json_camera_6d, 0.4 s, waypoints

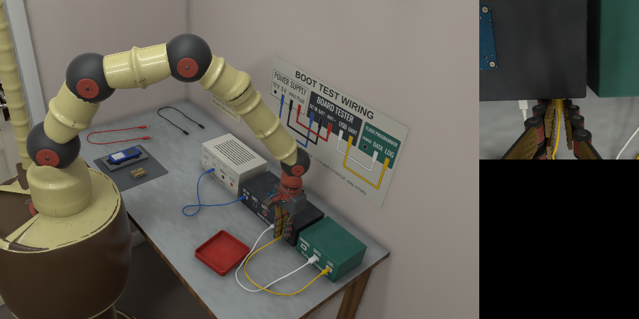R 133 229 1412, -7 80 59, 64 49 -59, 10. Base. Camera 1065, 8 -80 -59
{"arm": {"position": [0.133, 0.229, 1.412], "rotation": [0.769, -0.334, 0.545, 0.636, 0.493, -0.594], "gripper": 0.010}, "base": [0.000, 0.000, 0.000]}

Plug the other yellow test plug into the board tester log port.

{"arm": {"position": [0.132, 0.228, 1.410], "rotation": [0.769, -0.333, 0.545, 0.635, 0.494, -0.594], "gripper": 0.025}, "base": [0.000, 0.000, 0.000]}
